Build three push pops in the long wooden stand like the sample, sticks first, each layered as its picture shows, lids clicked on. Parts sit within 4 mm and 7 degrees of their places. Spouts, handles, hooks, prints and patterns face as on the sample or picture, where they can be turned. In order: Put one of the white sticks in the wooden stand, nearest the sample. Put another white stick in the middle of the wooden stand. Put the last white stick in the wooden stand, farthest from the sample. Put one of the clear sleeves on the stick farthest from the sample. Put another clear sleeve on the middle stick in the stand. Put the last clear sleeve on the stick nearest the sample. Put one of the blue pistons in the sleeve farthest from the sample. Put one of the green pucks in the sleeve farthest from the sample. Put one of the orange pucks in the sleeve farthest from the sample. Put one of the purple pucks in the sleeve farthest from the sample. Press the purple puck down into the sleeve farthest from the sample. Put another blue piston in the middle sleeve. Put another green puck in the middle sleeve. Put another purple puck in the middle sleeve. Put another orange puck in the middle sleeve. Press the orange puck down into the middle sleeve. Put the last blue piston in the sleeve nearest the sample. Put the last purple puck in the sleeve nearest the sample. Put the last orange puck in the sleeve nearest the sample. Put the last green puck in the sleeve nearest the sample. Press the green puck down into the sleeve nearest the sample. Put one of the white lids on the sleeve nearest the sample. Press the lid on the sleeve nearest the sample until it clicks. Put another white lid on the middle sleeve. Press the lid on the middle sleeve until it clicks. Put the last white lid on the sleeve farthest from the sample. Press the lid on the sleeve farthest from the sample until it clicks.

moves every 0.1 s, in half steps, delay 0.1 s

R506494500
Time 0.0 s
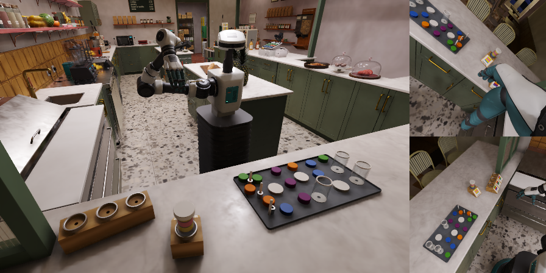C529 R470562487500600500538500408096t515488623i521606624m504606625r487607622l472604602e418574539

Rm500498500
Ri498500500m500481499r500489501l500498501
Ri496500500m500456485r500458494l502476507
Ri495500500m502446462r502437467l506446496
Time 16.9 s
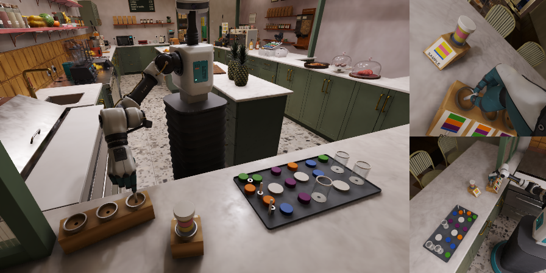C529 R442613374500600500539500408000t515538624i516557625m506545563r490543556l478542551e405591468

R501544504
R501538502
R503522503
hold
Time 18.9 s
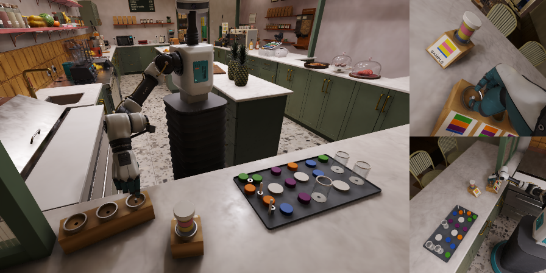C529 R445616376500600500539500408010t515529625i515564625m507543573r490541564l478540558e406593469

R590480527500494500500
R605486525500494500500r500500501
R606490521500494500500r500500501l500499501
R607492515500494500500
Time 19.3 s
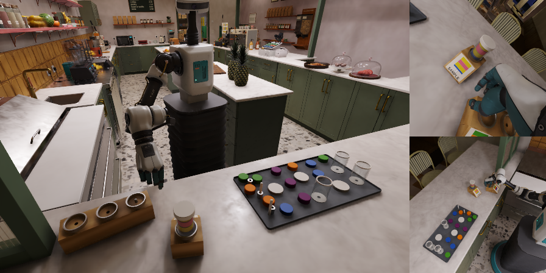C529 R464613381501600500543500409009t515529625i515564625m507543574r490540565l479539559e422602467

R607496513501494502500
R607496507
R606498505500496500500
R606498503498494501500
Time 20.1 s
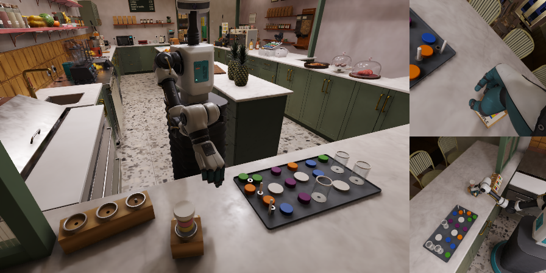C529 R507613381500600500549500413009t515529625i515564625m507543574r490540566l479539560e473603467

R606502487500496500500
R605502483497496500500
R603502481497496500500
R598502481499496498500
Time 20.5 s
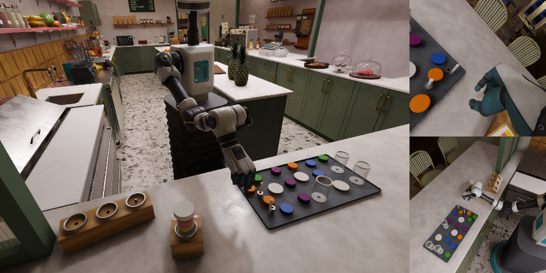C529 R533614377500600500552501415009t515529625i515564625m507543574r490540566l479539560e489594466

R590504482
R575504485
R556504491499500498500
R530502498
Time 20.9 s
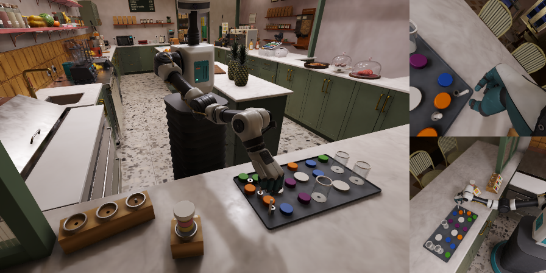C529 R551616373500600501554501416009t515529625i515564625m507543574r490540566l479539560e499578463

R511498501
hold
hold
hold
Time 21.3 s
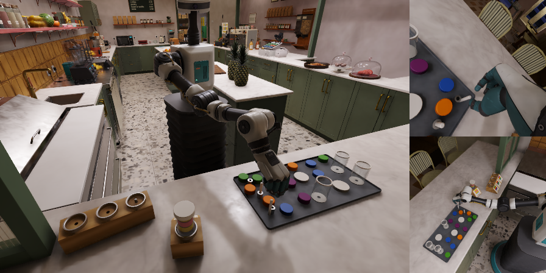C529 R553616372500600500554500416009t515529625i515564625m507543574r490540566l479539560e501574462

hold
R500516503
R498534501
R498542501
R500534503
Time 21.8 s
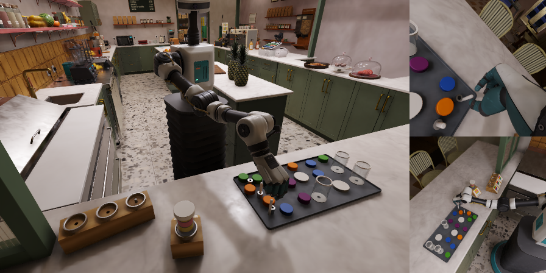C529 R553620372500600500554500416009t515529625i515564625m507543574r490540566l479539560e500574462

R500518503
hold
hold
hold
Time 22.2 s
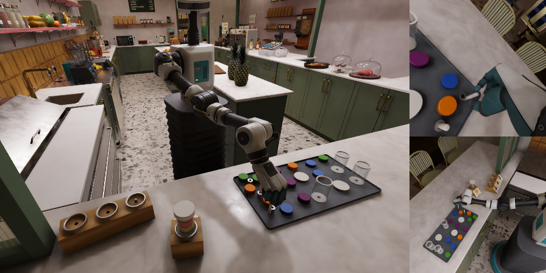C529 R553626372500600500554500416009t515529625i515564625m507543574r490540566l479539560e500574461

Rt500506500i500496501
hold
Rt500506500i501494500
Rt500506500i501492500
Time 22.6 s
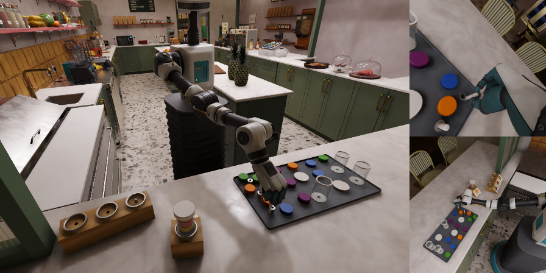C529 R553626372500600500554500416003t515534625i515561626m507543574r490540566l479539560e500574461

Rt500505500i501493500
Rt500502499i501496499
R501498504t500506498i501493497m500500499r500500499l500501499
Rt501511496i501490496m500500497r500500497l501500498
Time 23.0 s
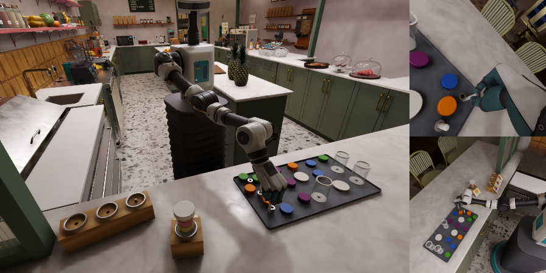C529 R553625372500600500554500416000t515536625i516557627m507543574r490540566l479539560e500574461

R501492504t502512496i502490496l501500497
R498472504t502512496i502489496m500500497r500500497l501500497
R498452504m500500497r500500497
R492444507m500500497r500500497l500500498
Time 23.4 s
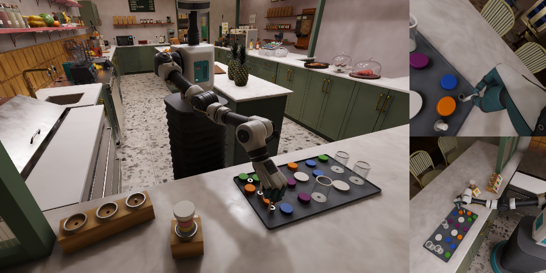C529 R553622372500600500554500416000t515538624i516556626m507544570r491540562l479539556e500574461

R482448510m500500497r500500497l500500498
R455456513500502500500
R428462518498506501500m500500497r500501497l500501498
R408466520501508502500
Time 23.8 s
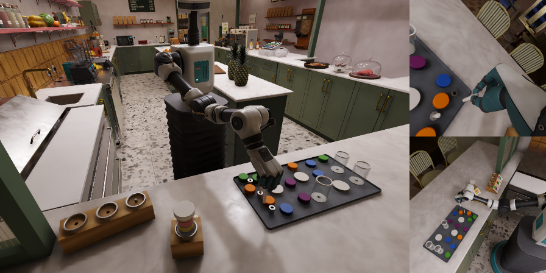C529 R546613374500600500553499415000t515538624i516556626m507544567r491540559l479539554e498579463

R400470519501508502500m500500497r499501498l500501498
R394472516501508502500
R394476513501508502500
R393476509500508500500m500501499r500502499l500501499
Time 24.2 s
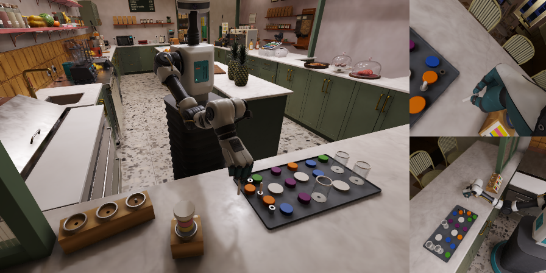C529 R528607377500600500548500412000t515538624i516556626m507544564r490541557l479540552e489592465

R392478507500508500500
R392480504501510502500
R394482503501510502500t502509497i501491497
R394482500501508502500t502508498
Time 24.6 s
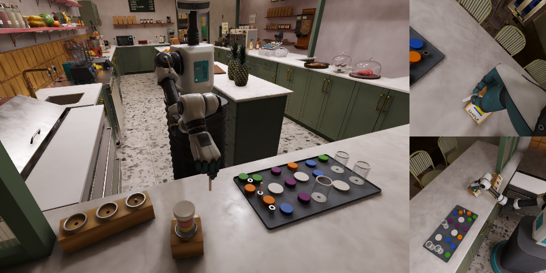C529 R504603378500600499542499409000t515538624i516556626m507545563r490543556l478541551e474599463

R393482496500508500500t502507498i501493498m500500501r500500501l500500501
R394484492500508500500
R393486490500508500500m500500502r500500502l501500501
R393486487500510500500l501500501
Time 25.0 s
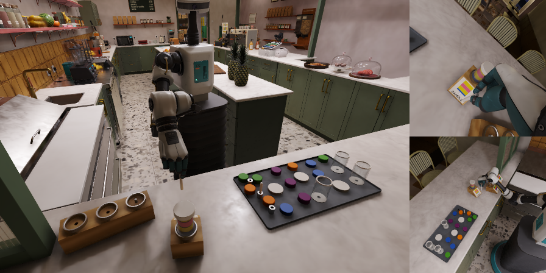C529 R478600376500600500536500407000t515538625i516556626m507545564r490543557l478541552e452600459

R395488486500510500500
R396490482500508500500
R395492480500508500500
R398494478500508500500
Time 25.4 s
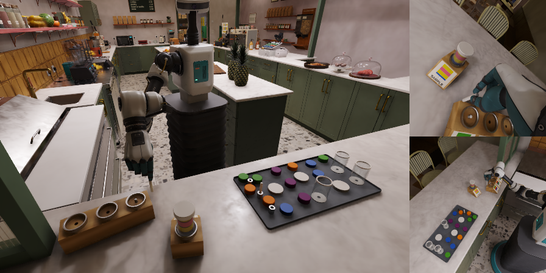C529 R455599372500600500529500404000t515538625i516556626m507545565r490543558l479541553e428595459

R398498475500508500500
R400506474500508500500
R404512475498506501500i501492497r500499500
R423516482498504501500t502509497i501490497r500500499
